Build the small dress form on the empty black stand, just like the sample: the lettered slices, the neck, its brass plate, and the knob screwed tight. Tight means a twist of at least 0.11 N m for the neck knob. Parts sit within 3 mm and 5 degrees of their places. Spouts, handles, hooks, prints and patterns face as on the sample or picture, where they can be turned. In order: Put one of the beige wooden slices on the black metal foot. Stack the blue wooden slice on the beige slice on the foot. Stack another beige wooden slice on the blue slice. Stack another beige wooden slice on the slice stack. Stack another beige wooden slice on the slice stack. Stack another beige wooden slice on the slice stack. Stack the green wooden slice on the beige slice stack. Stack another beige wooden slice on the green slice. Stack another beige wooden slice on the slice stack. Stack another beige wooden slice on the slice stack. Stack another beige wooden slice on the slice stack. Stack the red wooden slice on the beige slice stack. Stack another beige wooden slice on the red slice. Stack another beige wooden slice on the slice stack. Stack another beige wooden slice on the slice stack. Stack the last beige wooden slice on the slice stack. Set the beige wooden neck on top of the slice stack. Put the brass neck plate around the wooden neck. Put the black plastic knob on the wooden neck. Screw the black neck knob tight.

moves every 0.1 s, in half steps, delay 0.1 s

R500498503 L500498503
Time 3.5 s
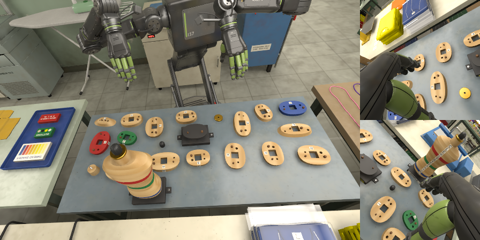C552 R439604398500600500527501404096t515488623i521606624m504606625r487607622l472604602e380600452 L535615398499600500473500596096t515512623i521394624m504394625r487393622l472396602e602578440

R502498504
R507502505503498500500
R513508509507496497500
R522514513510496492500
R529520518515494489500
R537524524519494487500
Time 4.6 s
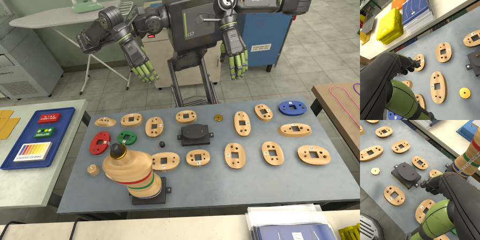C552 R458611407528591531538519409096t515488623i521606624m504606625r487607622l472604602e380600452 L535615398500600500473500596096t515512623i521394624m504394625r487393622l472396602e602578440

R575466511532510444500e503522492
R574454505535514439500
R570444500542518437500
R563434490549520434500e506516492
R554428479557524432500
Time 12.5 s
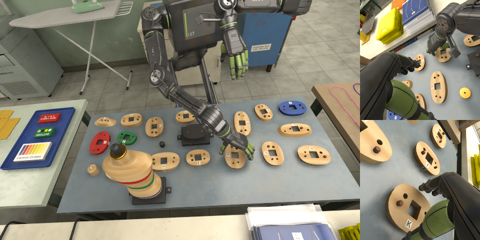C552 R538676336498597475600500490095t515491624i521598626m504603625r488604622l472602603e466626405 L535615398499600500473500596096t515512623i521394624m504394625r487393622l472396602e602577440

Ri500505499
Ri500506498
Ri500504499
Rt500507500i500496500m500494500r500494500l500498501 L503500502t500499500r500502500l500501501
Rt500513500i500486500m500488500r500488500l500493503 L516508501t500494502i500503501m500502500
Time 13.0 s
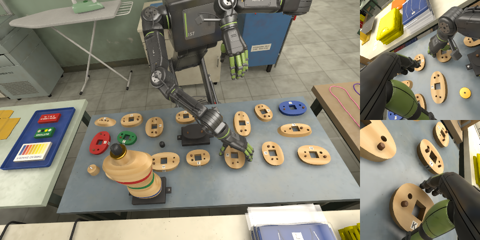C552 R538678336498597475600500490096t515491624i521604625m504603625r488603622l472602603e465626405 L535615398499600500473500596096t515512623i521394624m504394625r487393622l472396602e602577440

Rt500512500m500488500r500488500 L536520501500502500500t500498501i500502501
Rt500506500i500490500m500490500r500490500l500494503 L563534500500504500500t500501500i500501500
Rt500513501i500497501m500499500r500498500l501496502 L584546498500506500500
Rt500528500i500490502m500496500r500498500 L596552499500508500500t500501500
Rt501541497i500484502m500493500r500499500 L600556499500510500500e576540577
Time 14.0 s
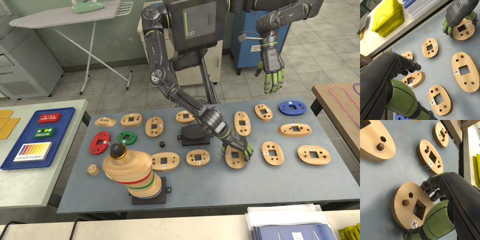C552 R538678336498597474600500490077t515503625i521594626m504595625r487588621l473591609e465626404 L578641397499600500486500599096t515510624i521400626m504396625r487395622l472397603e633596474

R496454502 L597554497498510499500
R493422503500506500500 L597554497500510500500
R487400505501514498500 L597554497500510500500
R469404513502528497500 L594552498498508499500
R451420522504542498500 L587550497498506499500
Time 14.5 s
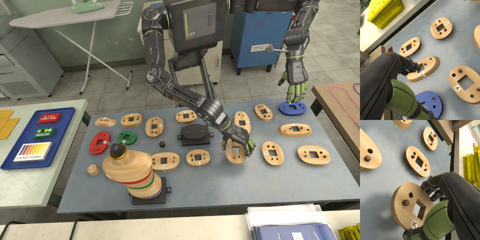C552 R536660337497597475599499483077t515503625i521594626m504595625r487589621l473591609e456620401 L606657396499600500496500600096t515510624i521400626m504396625r487395622l472397603e638601489

R438444530504548498500e425486499 L566538500498504499500
R434464532505552496500 L544524499
R434482535505554496500 L520510499500502500500
R436492536506554499500 L504502501
R437496534503552502500
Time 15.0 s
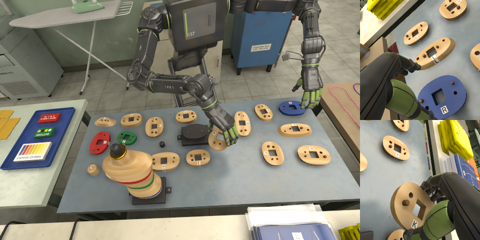C552 R519650346489598483580499440077t515503625i521594626m504595625r487589621l473591609e438620403 L619665395500600500499500600096t515510624i521400626m504396625r487395622l472397603e638602492

R436496533502554501500
R436498533500554503500
R434498535500552503500
R433498536499552504500
R430500537500552507500
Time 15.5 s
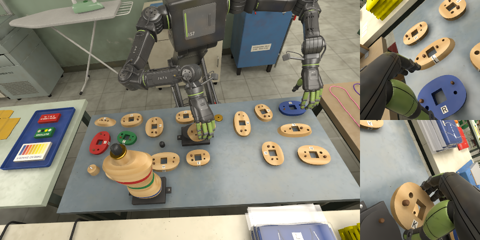C552 R501650356481598491542500409077t515503625i521594626m504595625r487589621l473591609e429622407 L619665395500600500499500600096t515510624i521400626m504396625r487395622l472397603e638602492

R427506539500550507500
R429514538498544506500e471504514
R448524529499532504500
R470530518499520504500
R487520508500510503500
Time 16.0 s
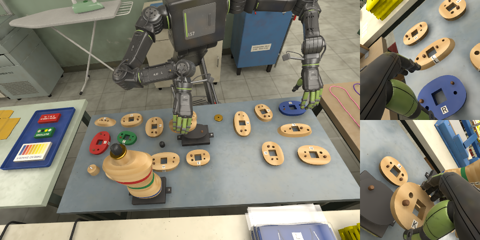C552 R484654365475597499504500400077t515503625i521594626m504595625r487589621l473591609e423624410 L619664395500600500499500600096t515510624i521400626m504396625r487395622l472397603e638602491

R496506502
hold
hold
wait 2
L498496503
hold
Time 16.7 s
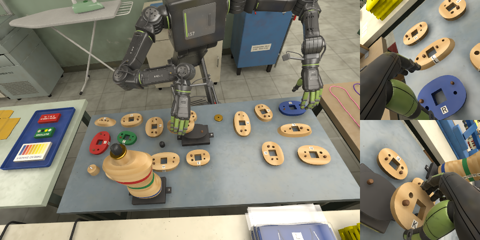C552 R484656365474597500502500400077t515503625i521594626m504595625r487589621l473591609e423624410 L619665395500600500499500600096t515510624i521400626m504396625r487395622l472397603e638602492

hold
L497496500
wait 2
R516502501499500502500 L499518504
R535506502500500503500 L500540507
R554512503502500504500 L501556506500498500500e497512493
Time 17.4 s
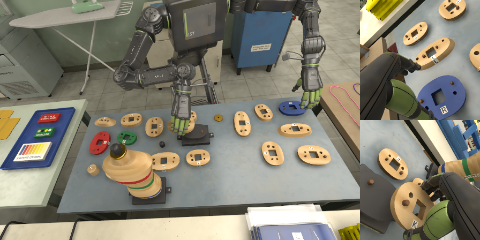C552 R486657365473596499502500400077t515503625i521594626m504595625r487589621l473591609e427625409 L619667396500600500499500600096t515510624i521400626m504396625r487395622l472397603e638603492

R565518504499498504500 L499560504
R553522505 L498552503
R528524505500500500500 L498540503
R508520503 L499518502
R499516502
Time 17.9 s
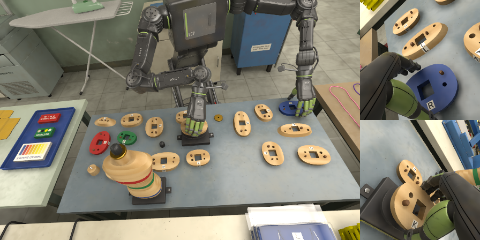C552 R499663366471596500502501400077t515503625i521594626m504595625r487589621l473591609e437629407 L619681397500600500499500600096t515510624i521400626m504396625r487395622l472397603e637607490

R497514500 L497496500
R497514500
R499514502
R498516503
R498520503
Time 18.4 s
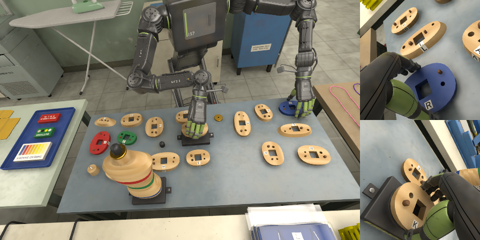C552 R498666365471596499502500400077t514503625i521594626m504595625r487589621l473591609e437630408 L619681397500600500499500600096t515510624i521400626m504396625r487395622l472397603e637607489

R498522503
R498518503t504537496i499478500m501486499r501498501
hold
hold
hold
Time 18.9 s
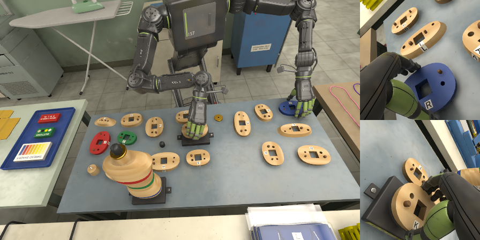C552 R499667365471596498502499400077t513503624i520594625m504595625r487589621l473591609e437631408 L619681397500600500499500600096t515510624i521400626m504396625r487395622l472397603e637607489

Rt506537496i499479500
L498498499
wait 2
R499504504503500500500t505528498i499484500m500490499 L498498499t500493501i500501499m500506500r500506500l500503502
R500494503500498500500t502510501i500495501m500497500r500499500 Lt500487501i500507499m500512500r500512500l500507504
R500492503t500499500i500501500m500501500r500501500l500501500 Li500505499m500512500r500512500l500507504
Rt499497500i500503500m500503500r500504500l500503499 Lt500496502i500496499m500499500r500502500l500503501
Rt499496500i500504500m500505500r500506500l500505498 Lt501483503i500503502m500500501
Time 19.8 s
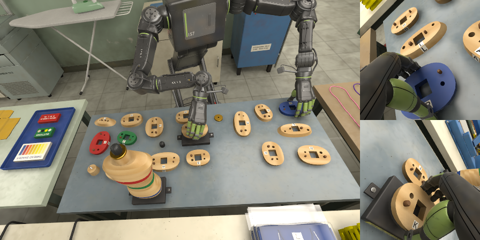C552 R499667365471596498503499400081t514500624i520596625m504597625r487589621l473591609e437631408 L619681396500600500499500600085t515504625i521404625m504405625r488407622l472404607e637607489

Rt500488499i500509499m500510500r500512500l500510495 Lt500470502i499514503m500506500l500498499
R499498502t501490499i500506500m500507500l499510495 Lt500467501i499518503m500511500
R497496500i501503500m500502500r500508500 Lt501468500i499520503m500513500r500501500l500498499
R497484500t501499500r500505500 Lt501469499r500502500
R499468502e501482491 L497494500r500506501
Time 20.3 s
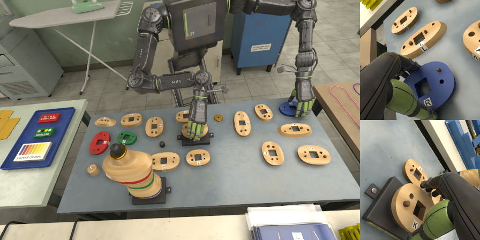C552 R499666365471596498503499400096t514489623i521604625m504605626r487602622l473600605e438630408 L619681396500600500499500600083t515499626i521400626m504402626r487403622l473406607e637607489

R499450502e505474486 L499480502i500520503m501513499
R497440500e505472486 L499460502
R494448501503502500500 L492432501
R493462503 L480412501500496500500
R494480501503500500500 L458410500500490500500
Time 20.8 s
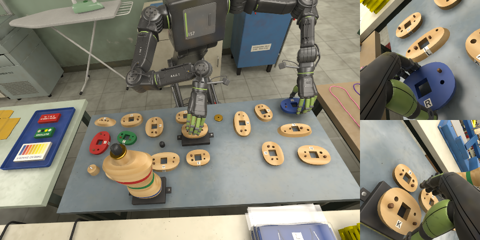C552 R499653365471596499502500400096t515489623i521604625m504604626r487605622l472601604e438624405 L619671396500600500498500600082t515500626i521402627m504404626r487406622l473407608e638603491

L432420499501484498500
L412440497501478498500
L402458497500476500500e486494444
L400470496500478500500e483494437
L406476498500482500500e478496434
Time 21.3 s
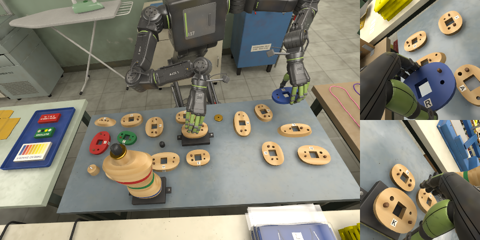C552 R498652365471596500502501400096t515489623i521604625m504604626r487605622l472601604e438624405 L598654395500600500480500598082t515500626i521402627m504404626r487406622l473407608e636600481

L425484499500488500500
L450486499500492500500
L474492502
hold
hold
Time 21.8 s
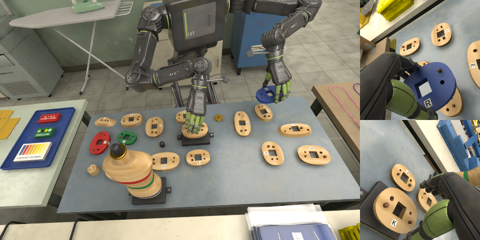C552 R498652365471596500502501400096t515489623i521604625m504604626r487605622l472601604e438624405 L584651395500600500471500596082t515500626i521402627m504404626r487406622l473406608e632600472

hold
R499498502
hold
Lt499469500r501503500
L498498503
hold
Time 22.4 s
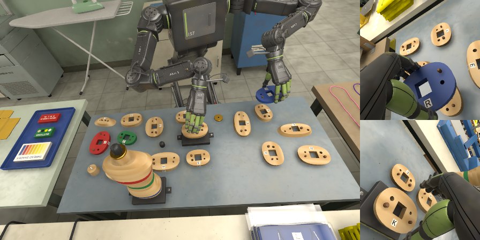C552 R498652365471596500502501400096t515489623i521604625m504604626r487605622l472601604e438624405 L584651395500600500472500596082t515500626i521402627m504404626r488406622l473406607e632600472

L499498502
hold
B500497498
B501487491
B503474482
B504461473
